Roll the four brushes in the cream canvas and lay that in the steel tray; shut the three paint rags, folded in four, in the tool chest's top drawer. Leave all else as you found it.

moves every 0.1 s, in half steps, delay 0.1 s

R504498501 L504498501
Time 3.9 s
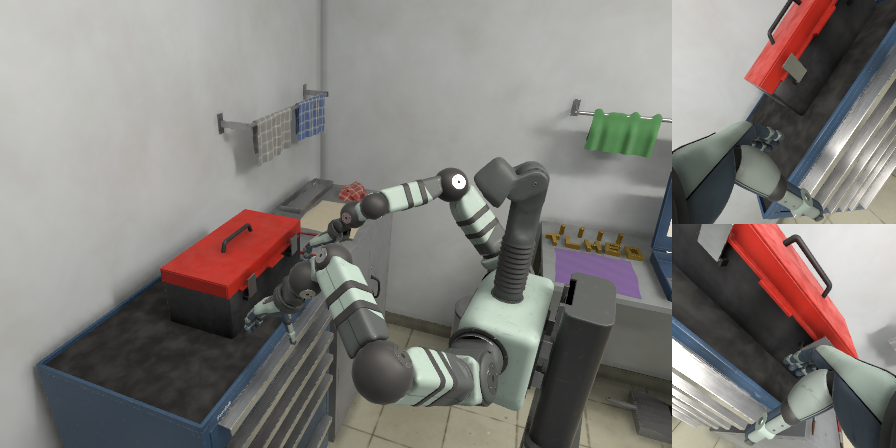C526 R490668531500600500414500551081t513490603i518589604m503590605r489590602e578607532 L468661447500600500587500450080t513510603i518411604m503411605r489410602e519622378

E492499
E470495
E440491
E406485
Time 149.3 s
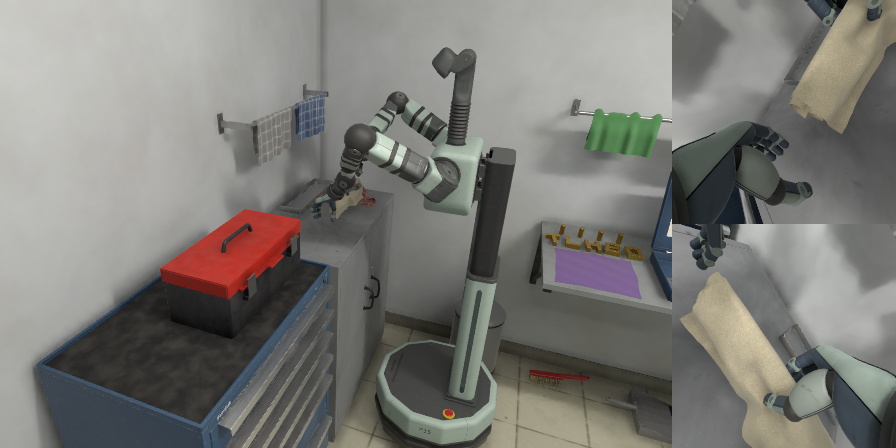C526 R510677690511599506405509530009t513523604i518545604m503544605r490546602e564590721 L492682642500600500581500442050t513492604i517429605m503429605r489429602e519589575

B503498500
B506497500
B507496500
B508496500
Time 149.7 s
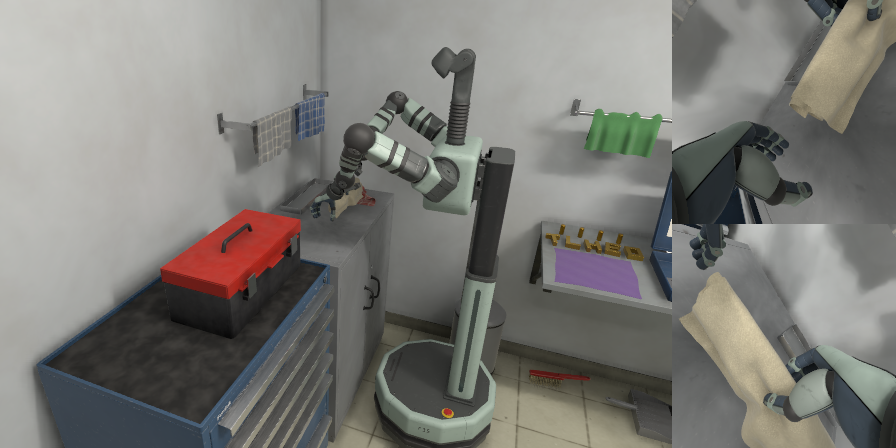C526 R508677691511599506405509530009t513523604i518545604m503544605r490546602e563590723 L490682644500600500581500442050t513492604i517429605m503429605r489429602e517589577

B506496500
B504497500
B499500500
B493503501
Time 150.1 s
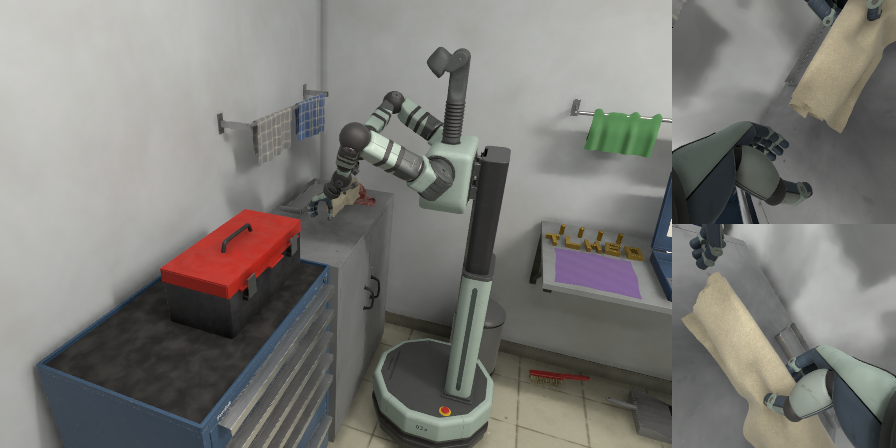C526 R507677693511599506405509530009t513523604i518545604m503544605r490546602e561590724 L489683646500600500581500442050t513492604i517429605m503429605r489429602e516589578

B489506500
hold
hold
hold
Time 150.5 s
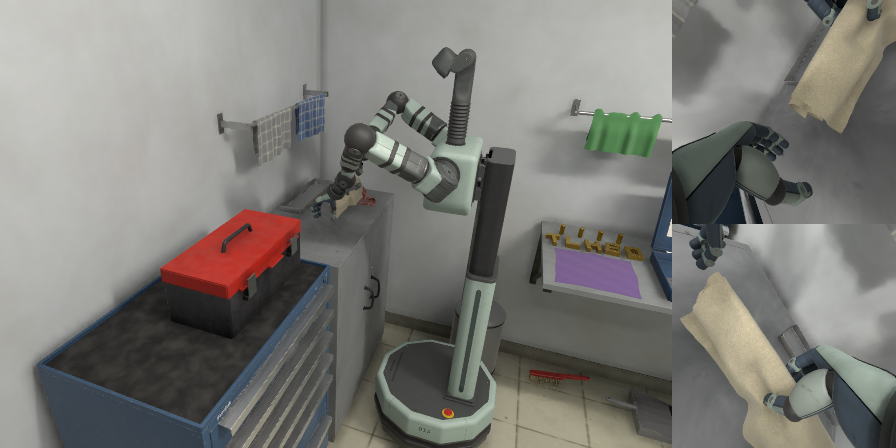C526 R510676690511599506405508530009t513523604i518545604m503544605r490546602e564590722 L492682642500600501581501442050t513492604i517429605m503429605r489429602e518588576

hold
hold
hold
hold
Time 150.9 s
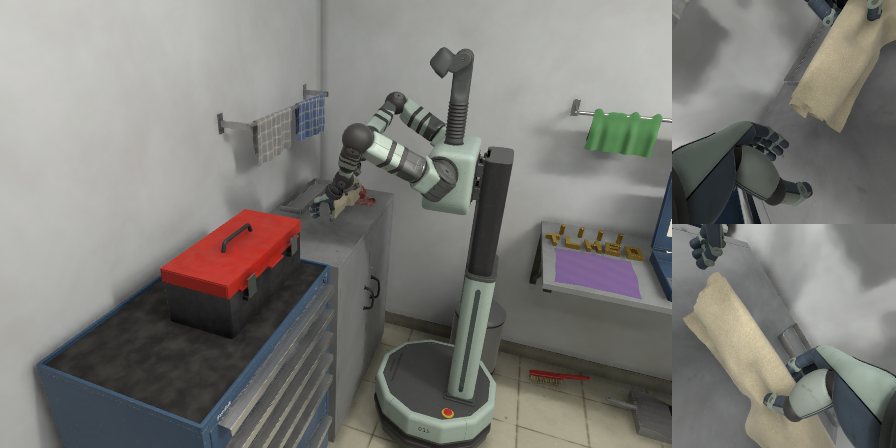C526 R509677691511599506405509530009t513523604i518545604m503544605r490546602e563591722 L491683644501600500581500442050t513492604i517429605m503429605r489429602e518589576

hold
hold
hold
hold
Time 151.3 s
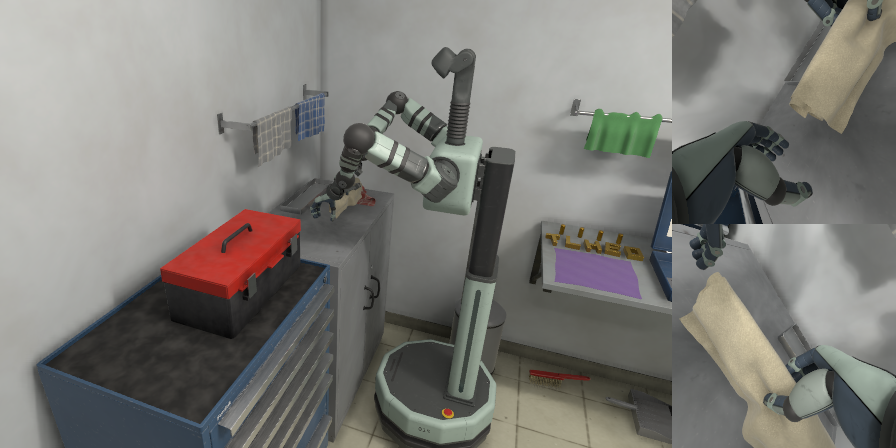C526 R509677690511599506405509530009t513523604i518545604m503544605r490546602e563590722 L491682643500600500581500442050t513492604i517429605m503429605r489429602e518589576

hold
hold
hold
hold
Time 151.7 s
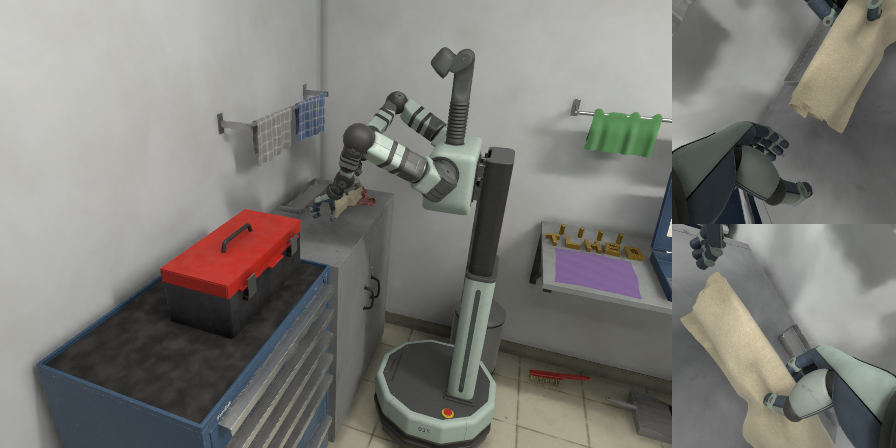C526 R509677691511599506405509530009t513523604i518545604m503544605r490546602e563590722 L491682643500600500581500442050t513492604i517429605m503429605r489429602e518589576

hold
hold
hold
hold
hold
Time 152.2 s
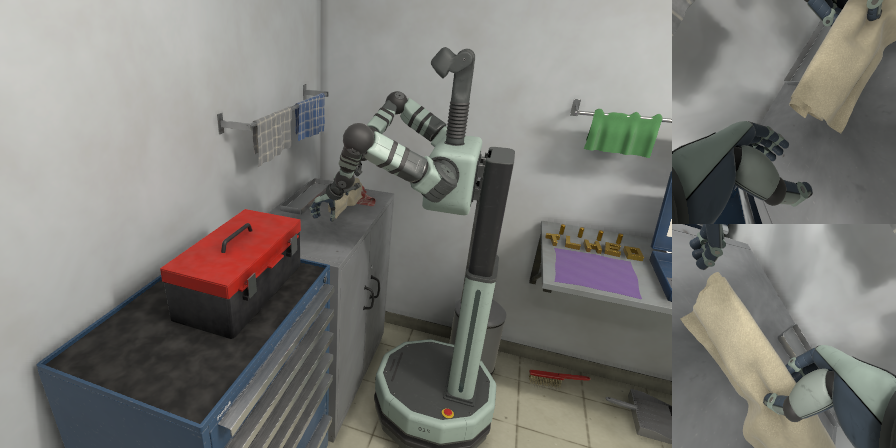C526 R509677691511599506405509530009t513523604i518545604m503544605r490546602e563590722 L491683643500600500581500442050t513492604i517429605m503429605r489429602e518589576

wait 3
B502500500
B504500500
B505500500
B506500500
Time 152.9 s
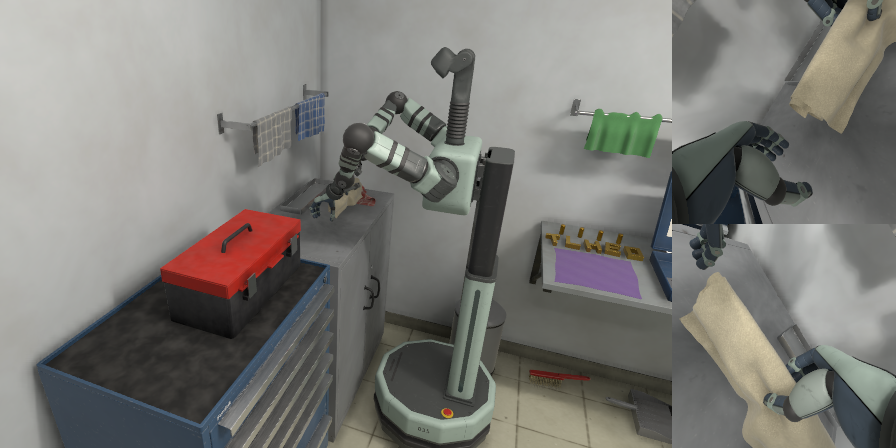C526 R508677691511599506405509530009t513523604i518545604m503544605r490546602e562590722 L490682644500600500581500442050t513492604i517429605m503429605r489429602e517589576

B508500499
B509500499
B509500500
B510500500
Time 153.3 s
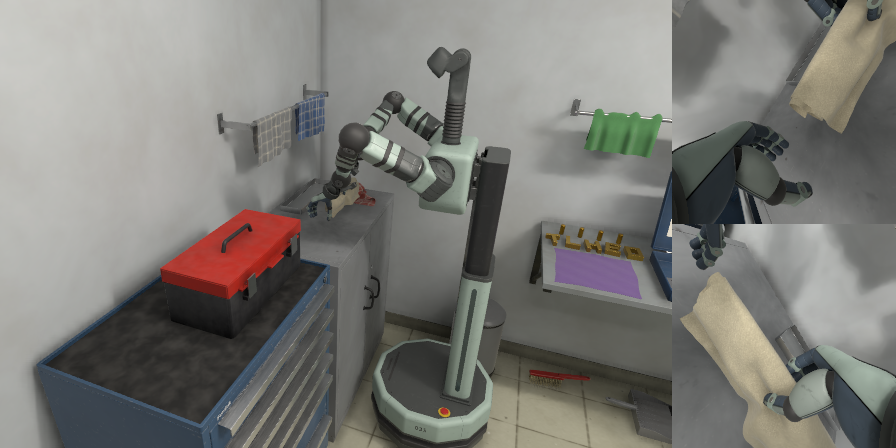C526 R506677692511599506405509530009t513523604i518545604m503544605r490546602e560590723 L487683645500600500581500442050t513492604i517429605m503429605r489429602e514589577

B510500500
B510500499
B510500499
B510500500
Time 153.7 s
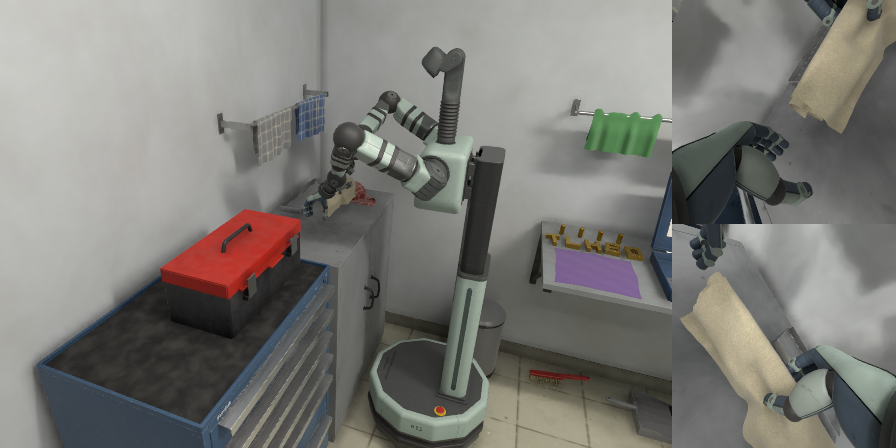C526 R501677694511599506405509530009t513523604i518545604m503544605r490546602e556590725 L483683646500600500581500442050t513492604i517429605m503429605r489429602e510589579

B508500500
B507500500
B506500499
B505500500
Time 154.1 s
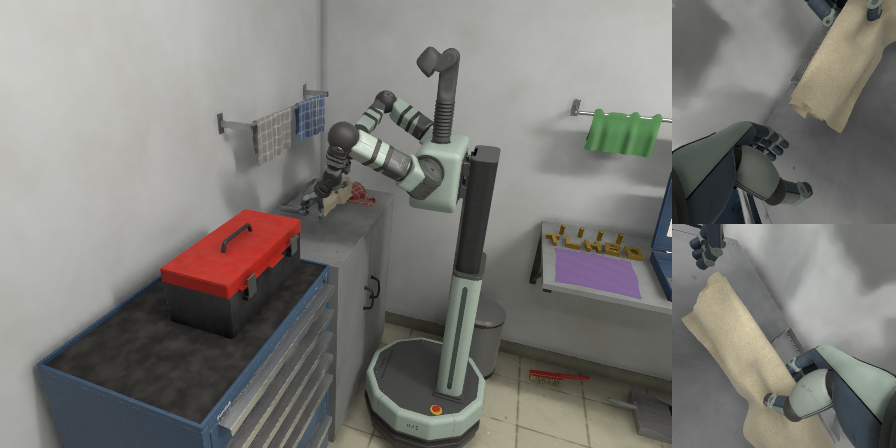C526 R498677695511599506405509530009t513523604i518545604m503544605r490546602e552590726 L480683648500600500581500442050t513492604i517429605m503429605r489429602e506588581

B503500500
hold
B501500500
B504500500
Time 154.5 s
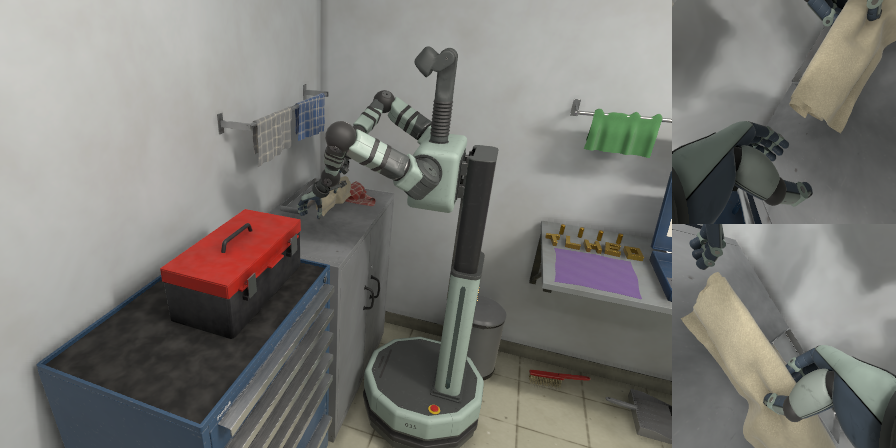C526 R497677696511599506405509530009t513523604i518545604m503544605r490546602e551590726 L478683648500600500581500442050t513492604i517429605m503429605r489429602e505588581

B506501500
B508501499
B509500499
R502498499 B508500500
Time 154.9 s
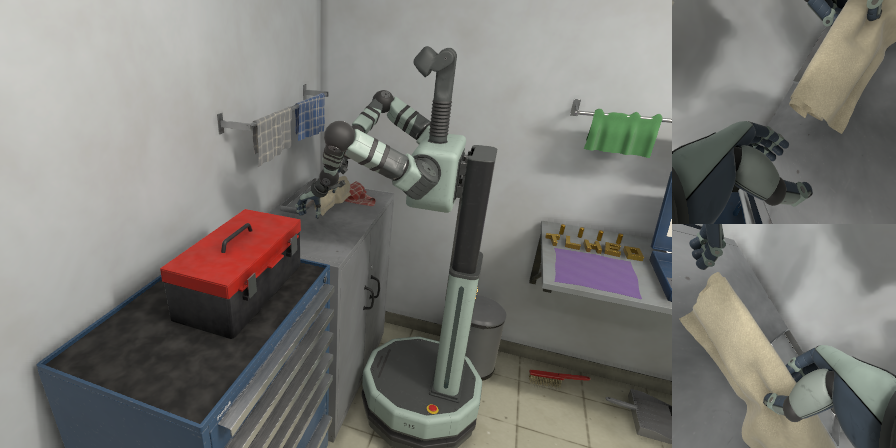C526 R494677697511599506405509531009t513523604i518545604m503544605r490546602e548590727 L476683649500600500581500441050t513492604i517429605m503429605r489429602e502589582

B506500500
hold
hold
hold
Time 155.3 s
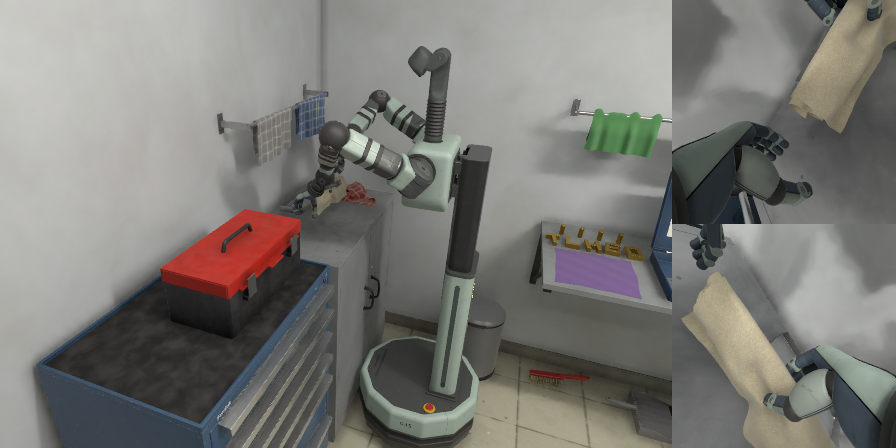C526 R492677697511599506405509530009t513523604i518545604m503544605r490546602e547590728 L474683650500600500581500441050t513492604i517429605m503429605r489429602e500588583

hold
hold
hold
hold
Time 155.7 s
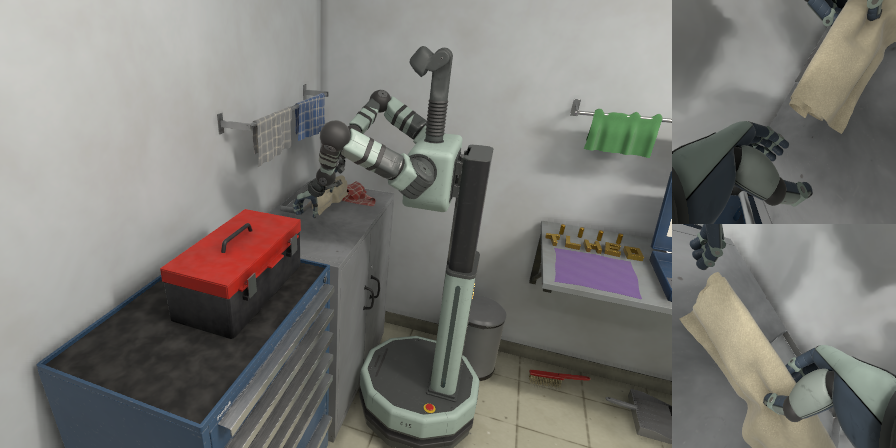C526 R492676697511599506405509530009t513523604i518545604m503544605r490546602e547590728 L474682650500600500581500441050t513492604i517429605m503429605r489429602e501589583

hold
R504496500
R500496511501500504500 L503496503
R496498523502500506500 L502496510500502500500
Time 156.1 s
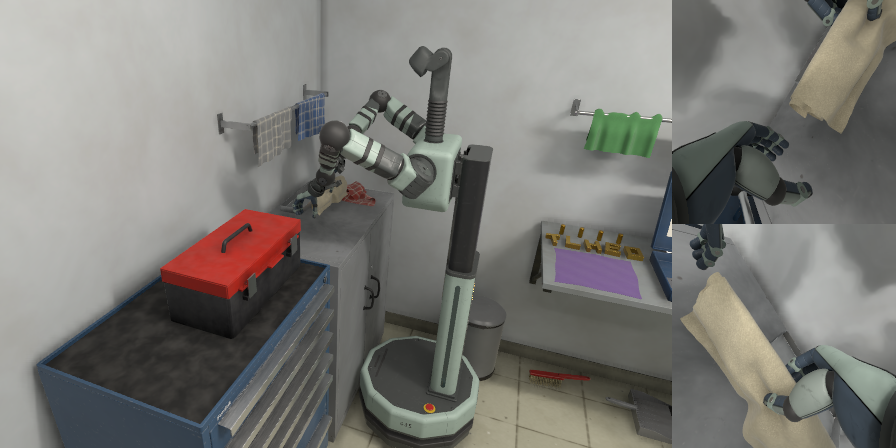C526 R492676698511599506405509530009t513523604i518545604m503544605r490546602e547590729 L474682650500600500581500441050t513492604i517429605m503429605r489429602e501588583

R491500538503500507500 L502494516
R487500548503500512500 L501494519500504500500
R486500553503500512500 L500492522
R488498552504500511500 L502492521500504500500
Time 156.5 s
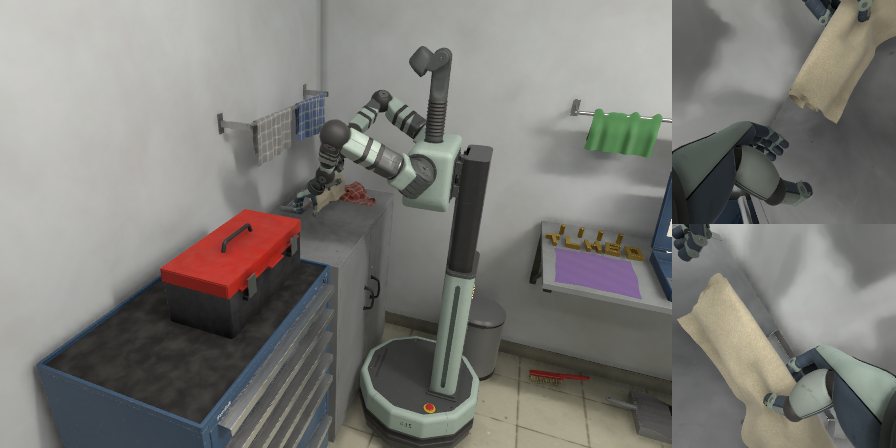C526 R490677705505600508405503531009t513523604i518545604m503544605r490546602e550591733 L474682653500600500580500440050t513492604i517429605m503429605r489429602e500588585

R486498553505502513500 L502492521500504500500
R486498551503502514500 L501492519501504502500
R486500551503500512500 L501494519501504502500
R486498551504500511500 L501494519500504500500
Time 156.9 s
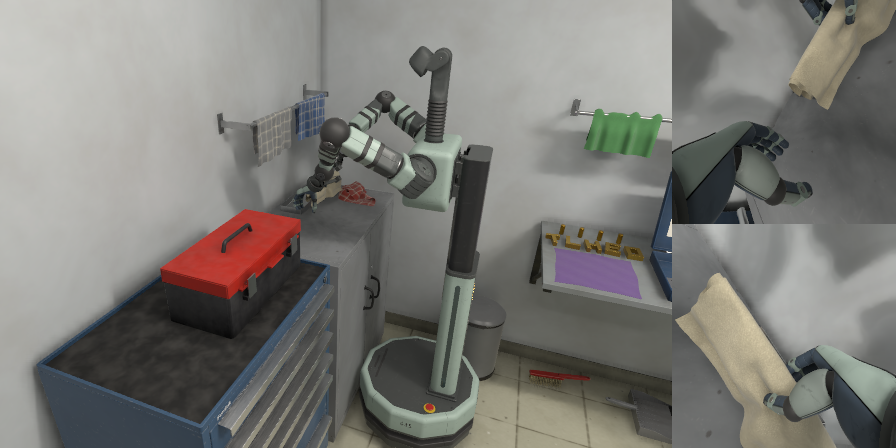C526 R486677716496599510405493531009t513523604i518545604m503544605r490546602e554593739 L474680658500600500578500438050t513492604i517429605m503429605r489429602e500587588

R485498549504500511500 L501492519500504500500
R485500549505500513500e518524529 L501492519500504500500
R480500547503500514500 L501492519500504500500
R475502544503500512500 L502492521500504500500
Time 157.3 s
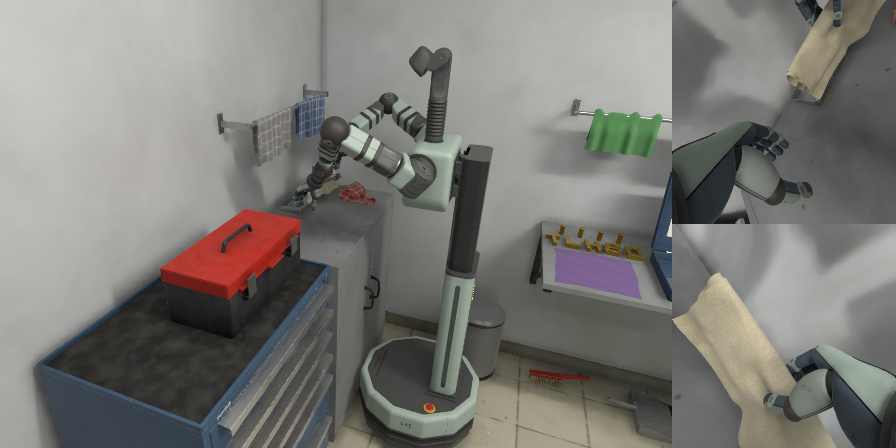C526 R481677729487598514406483531009t513523604i518545604m503544605r490546602e560598747 L473679662500600500576500435050t513492604i517429605m503429605r489429602e500587592

R471502542504500511500 L501494519
R471502540504500511500 L498494518500504500500
R469502540505500513500 L500494517500504500500
R469502540505500513500 L501492519500504500500
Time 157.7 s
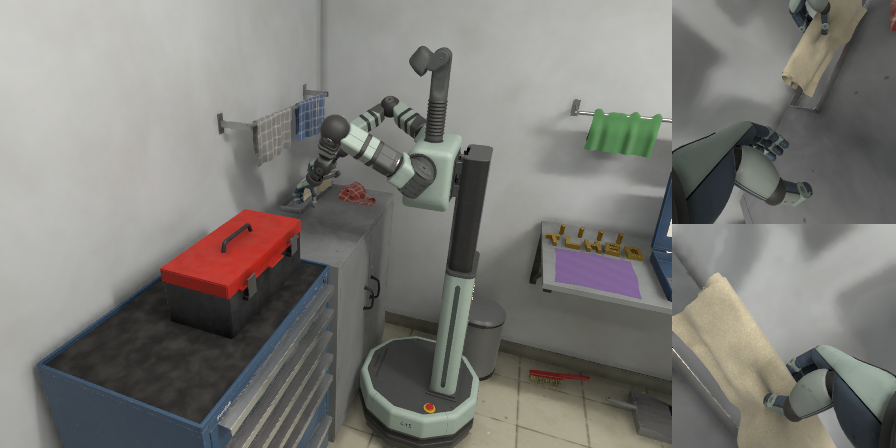C526 R474678738479596516408475530009t513523604i518545604m503544605r490546602e561601750 L473678667501600500574500433050t513492604i517429605m503429605r489429602e501587595

R469504536504500511500 L501492519
R470504533504500509500 L501492519501504502500
R474508526501500508500 L500494517501504502500
R473510519501500508500 L500494517500504500500
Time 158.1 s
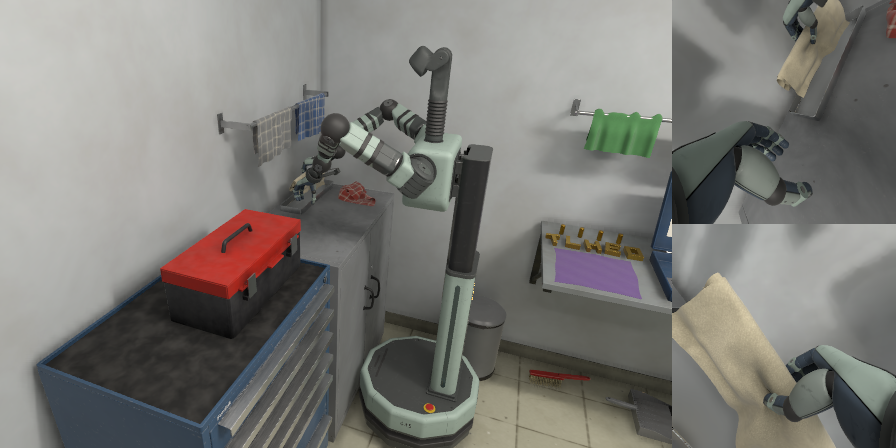C526 R468679746472594519410468530009t513523604i518545604m503544605r490546602e560604750 L473676671500600500573500431050t513492604i517429605m503429605r489429602e501587598

R475512512502500506500 L500492517500504500500
R476512510501500504500m500497499 L500492517500504500500
R481510507501500504500 L501494514
R489506504 L502496510
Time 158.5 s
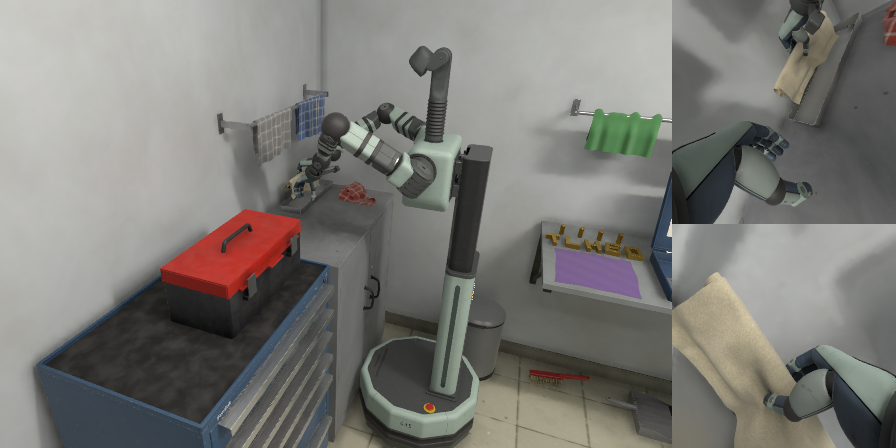C526 R461682750468593520412463530009t513523604i518545604m503544605r490546602e556608749 L472675676500600500570500429050t513492604i517429605m503429605r489429602e501586602

R496502501
Ri499497500
Rt500508499i499498500
L501498497
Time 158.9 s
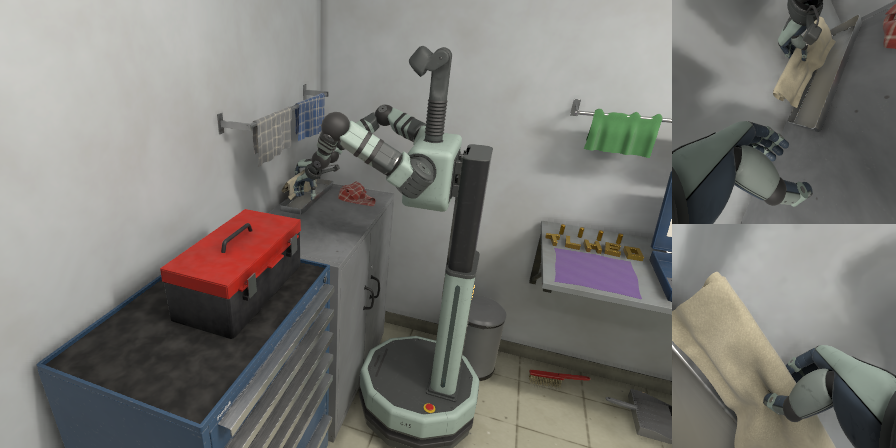C526 R460683751467592520412463529009t513523604i518545605m503544606r490546602e556609748 L472675677500600500570500429050t513492604i517429605m503429605r489429602e501586602

Rt500506499 L501498497500502500500
Rr500501500
R501496497t500505499m500497499
R500496496t500504499i500499500
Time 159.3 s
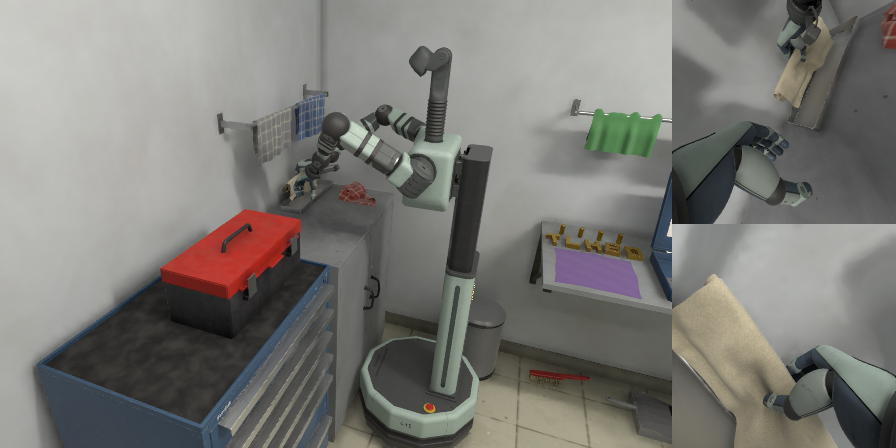C526 R460683750467592520412463529009t513523605i517545605m503544605r490546602e556609748 L472675677500600500570500428050t513492604i517429605m503429605r489429602e501587602

hold
Rr500501500
hold
Rt500504500m501498500
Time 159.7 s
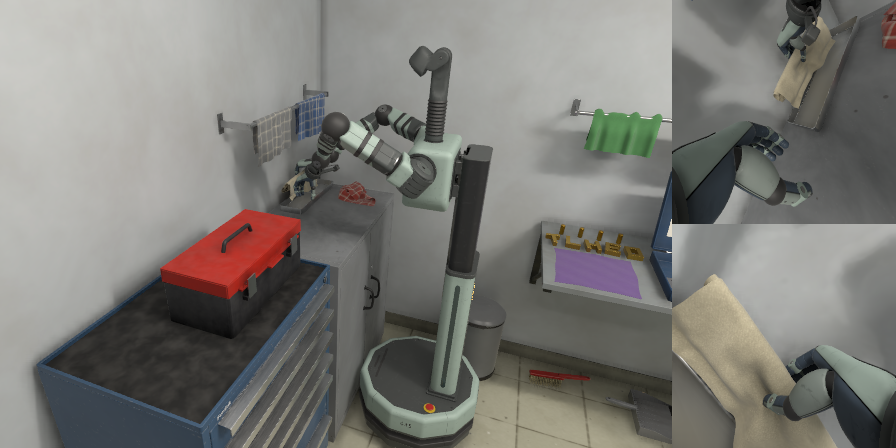C526 R459683750467592520412463529010t513522605i517545605m503543605r490547602e555609748 L472675677500600500570500428050t513492604i517429605m503429605r489429602e501586602

hold
Rr500501500
Rt500505499m500497499
Ri500498500
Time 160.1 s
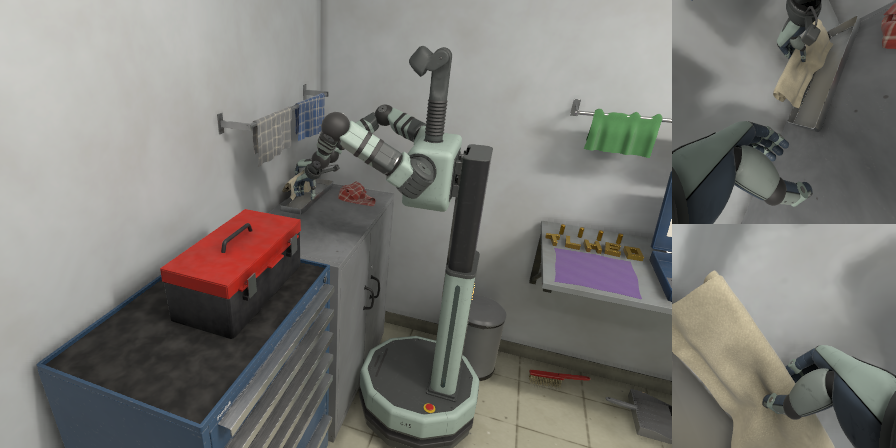C526 R459683750467592520412463529010t512522605i517545605m504543606r490548602e555609748 L472675677500600500570500428050t513492604i517429605m503429605r489429602e501586602

Rr500501500
hold
Rm500497499
Rr500501500
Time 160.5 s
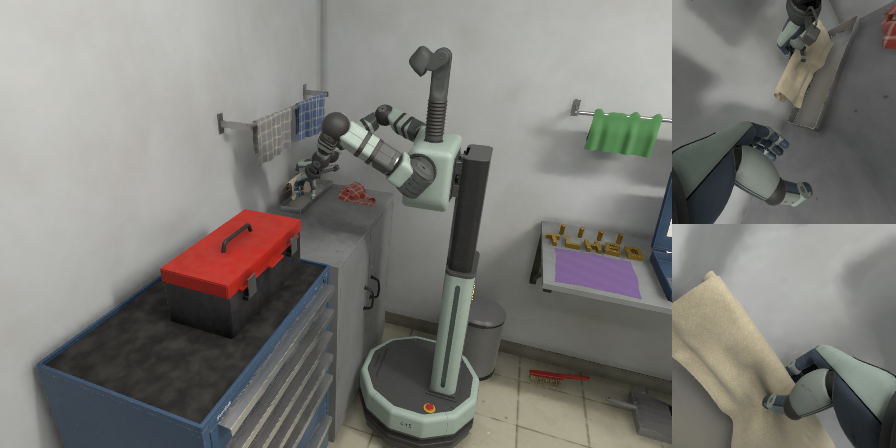C526 R459683750467592520412463529010t512522605i517545606m503542606r490549602e555609748 L472675677500600500570500428050t513492604i517429605m503429605r489429602e501586602

hold
hold
Rr500501500
hold
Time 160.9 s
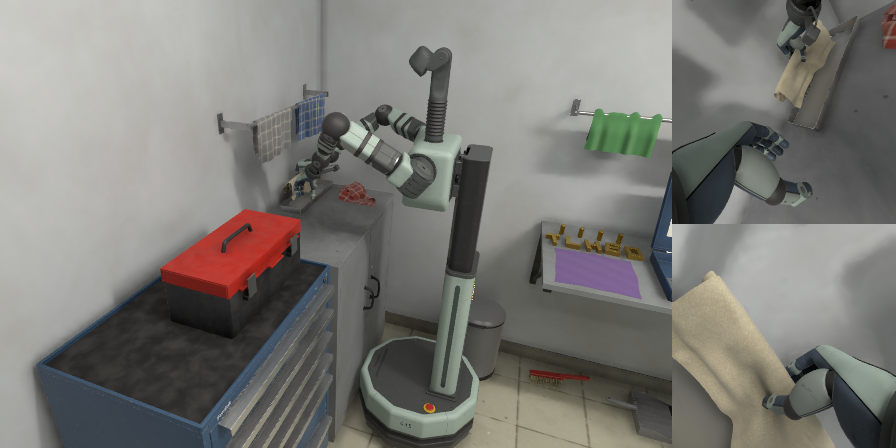C526 R459683750467592520412463529010t512521605i517545606m503542606r490551602e555609748 L472675677500600500570500428050t513492604i517429605m503429605r489429602e501587602

hold
Rr500501500
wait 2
Rr500501500
R503502497
R503508497501500502500e499516503
R504512499501500504500r500501500
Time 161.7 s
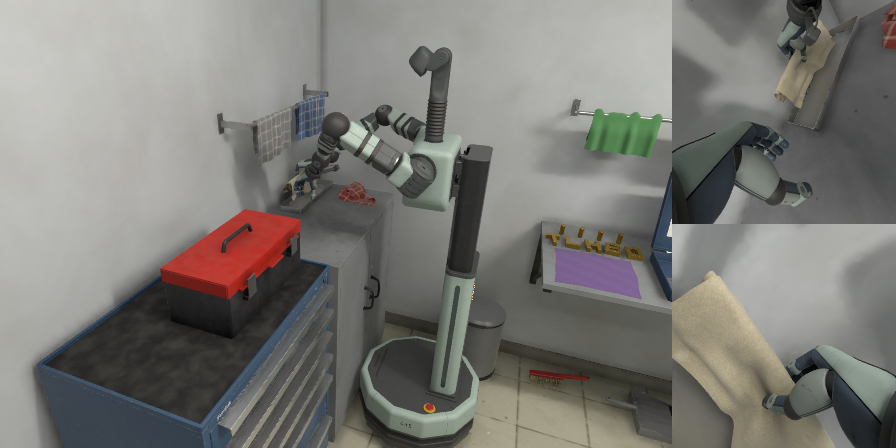C526 R459684750467592520412462529010t512521605i517545606m503542606r490552602e555610749 L472675677500600500570500428050t513492604i517429605m503429605r489429602e501587602

R504514499
R504514499501500504500
R503512497r500501500
R507512495
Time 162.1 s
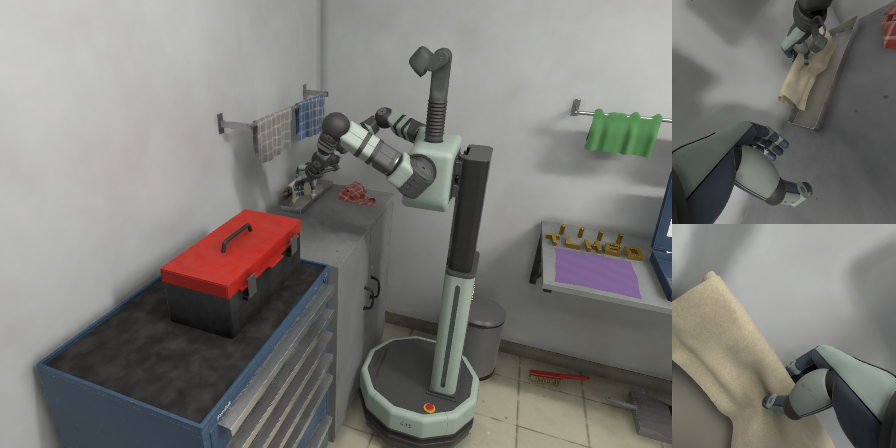C526 R460687750465591521413460529010t512521605i517545606m503542606r490553602e555612749 L472675677500600500570500428050t513492604i517429605m503429605r489429602e501587602

R511510496
R513508495
R513506495r500501500
R514508492
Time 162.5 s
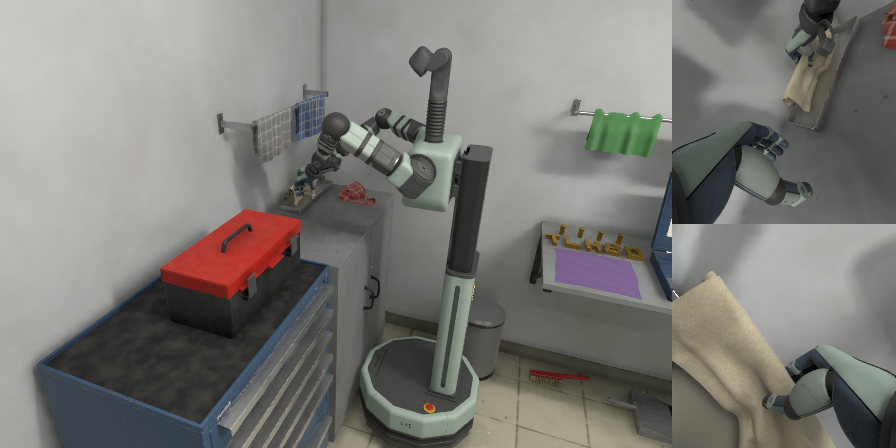C526 R461689749465591521413460529010t512522605i517545606m503542606r490554602e556613749 L472675677500600500570500428050t513492604i517429605m503429605r489429602e501587602

R512506493
R509504494
Rt500506499r500501500
R503500497
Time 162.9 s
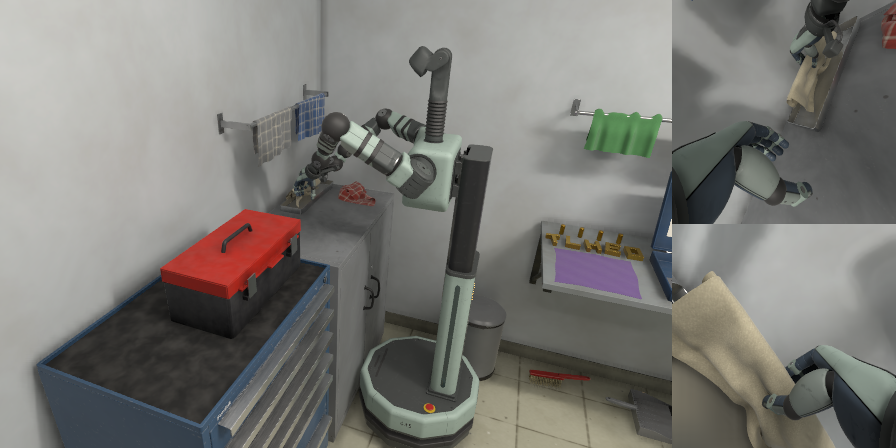C526 R463691749465591521413460529009t512522605i517545606m503542606r490554602e556614750 L472675677500600500570500428050t513492604i517429605m503429605r489429602e501587602

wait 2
Rr500501500
hold
R502492499501500504500
R502488499504500505500
R499484498505500507500
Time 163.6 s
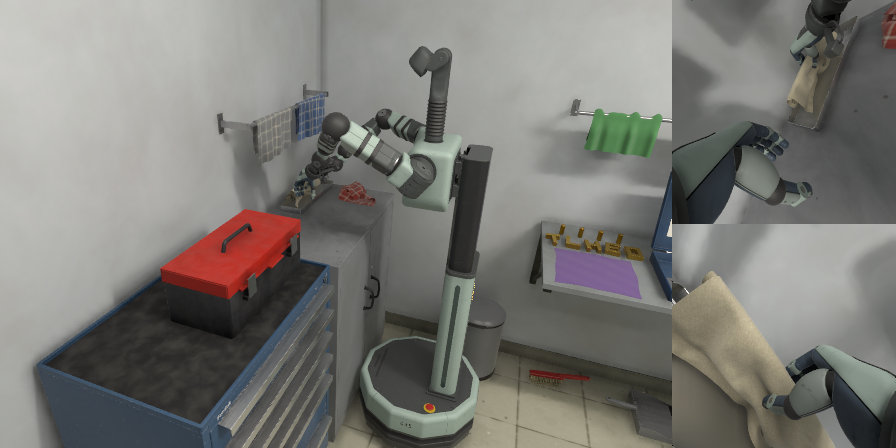C526 R463691749464591521414459529010t512521605i517545606m503542606r490556602e556614750 L472675677500600500570500428050t513492604i517429605m503429605r489429602e501587602

R499482498506500509500
R500480500506500510500
R500478500508500510500
R497480499509500512500
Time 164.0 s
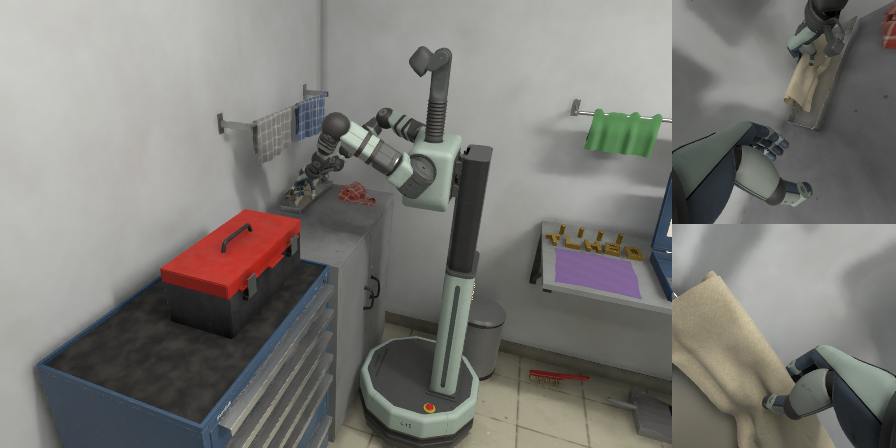C526 R463687749458588525416453527010t512521605i517545606m503542606r490556602e557613750 L472675677500600500570500428050t513492604i517429605m503429605r489429602e501587602

R497484499508500514500
R499488498508498516500
R499490498509498518500
R501492497510498520500
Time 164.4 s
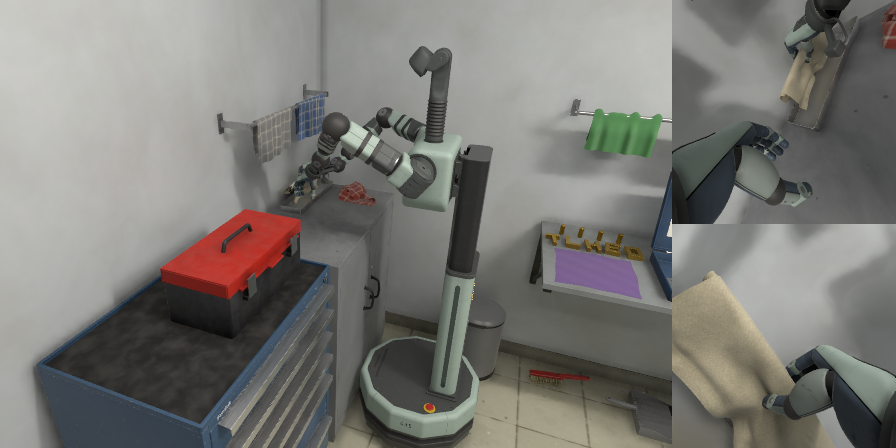C526 R462684749449580530422442523009t512521605i517545606m503542606r490556602e556613750 L472675677500600500570500428050t513492604i517429605m503429605r489429602e501587602

R501494497508498520500
R501494497508500520500
R501494497510500520500
R501496497508498516500
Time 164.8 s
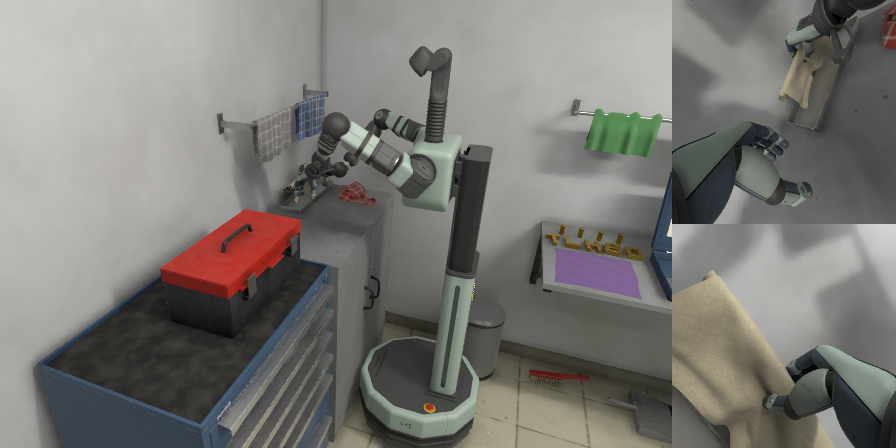C526 R461682750439571534430431519009t512521605i517545606m503542606r490556602e554614748 L472675677500600500570500428050t513492604i517429605m503429605r489429602e501587602

R499496498505498513500
R501496497503500507500
hold
hold
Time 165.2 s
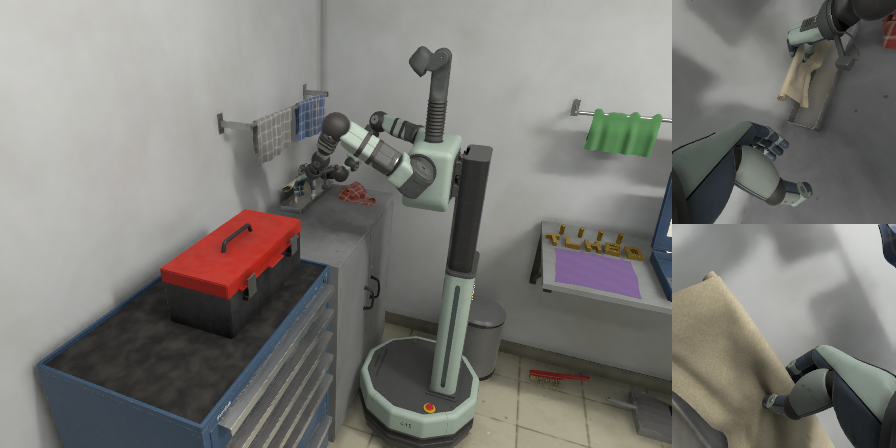C526 R461682750432564537437424515009t512521605i517545606m503542606r490556602e549615744 L472675677500600500570500428050t513492604i517429605m503429605r489429602e501587602

hold
hold
hold
hold
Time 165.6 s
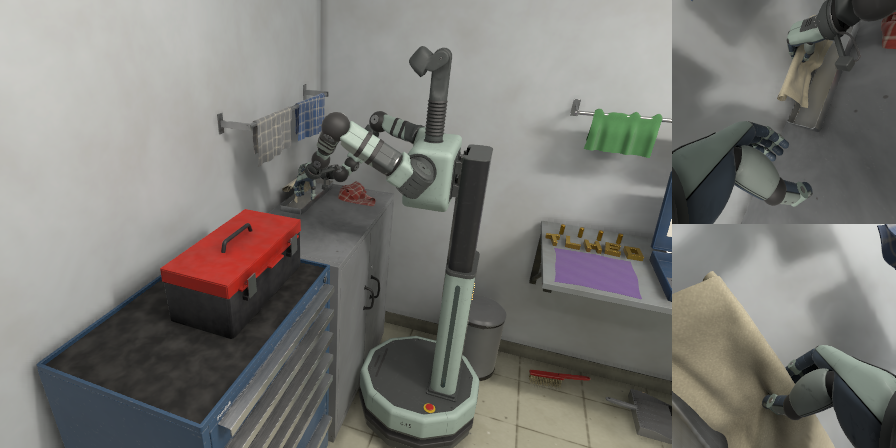C526 R461682750432564537437424515009t512521605i517545606m503542606r490556602e549615744 L472675677500600500570500428050t513492604i517429605m503429605r489429602e501587602

R502498499
hold
hold
hold
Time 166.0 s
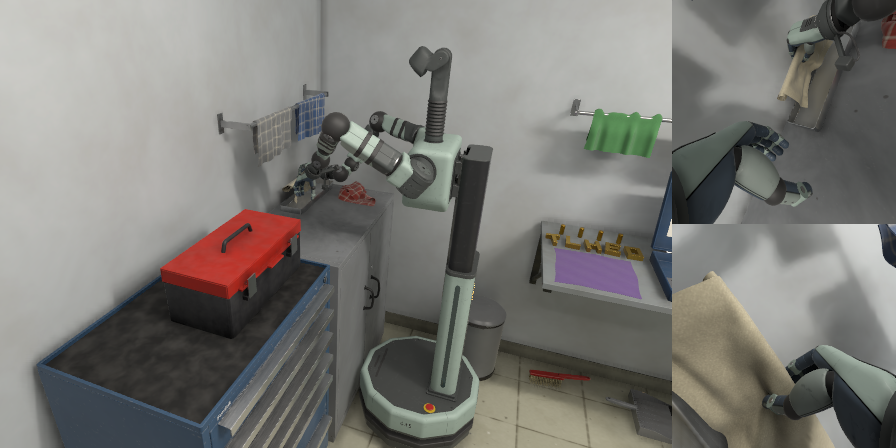C526 R461682750432564537437424516009t512521605i517545606m503542606r490556602e549615744 L472675677500600500570500428050t513492604i517429605m503429605r489429602e501587602

hold
R507492497498500494500e517500515
R513486495493502488500e533488528
R520478492488502481500
